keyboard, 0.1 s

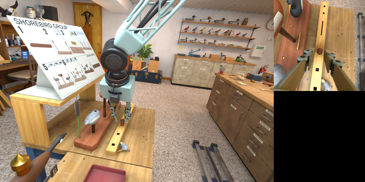R -42 374 572, 7 93 36, 98 0 -18, 35. Camera 1254, 3 37 93, 100 -9 0

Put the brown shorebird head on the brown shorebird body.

> f6 w2
